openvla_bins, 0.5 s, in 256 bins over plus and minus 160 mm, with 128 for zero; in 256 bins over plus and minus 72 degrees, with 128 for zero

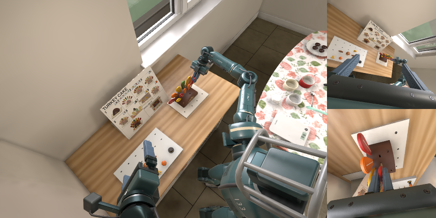R 211 -199 1195, -28 74 62, 72 58 -37, 8. L -70 142 457, -15 -35 93, 48 -84 -24, 110. Base. Camera 1114, -8 -47 -88

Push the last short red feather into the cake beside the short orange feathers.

125 134 133 128 128 128 14 128 128 128 128 128 128 255 128 128 128
